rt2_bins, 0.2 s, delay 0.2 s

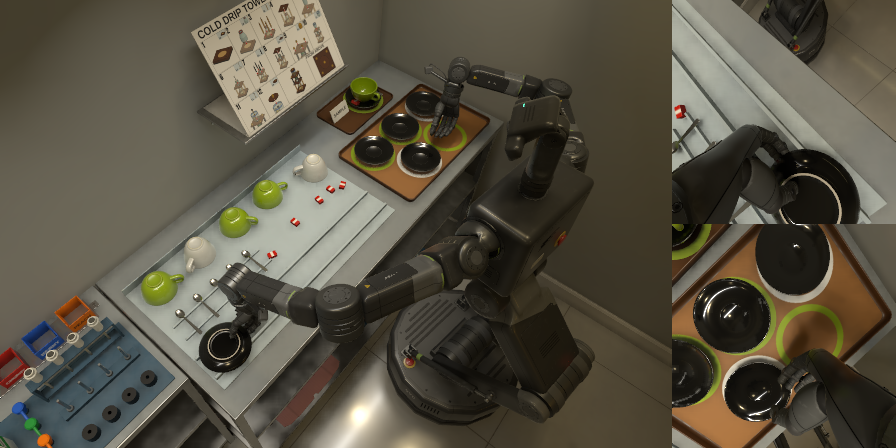R 488 -255 98, -23 77 -60, 15 -58 -80, 30, tips 15 24 124, 21 70 125, 4 70 125, -12 71 121, -28 73 109. L 358 679 34, -1 64 -77, -1 77 64, 31, tips 14 -23 124, 23 -70 125, 6 -69 124, -10 -43 56, -22 -42 51. Base. Camera -204 837 1284, 43 -39 -81, -67 -74 0

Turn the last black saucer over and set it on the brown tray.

0 121 155 136 154 141 121 174 128 128 128 128 128 128 128 128 128 128 128 128 128 128 128 128 130 138 128 128 128 255 129 127 128 128 129 128 128 129 128 128 128 128 128 128 128 128 128 128
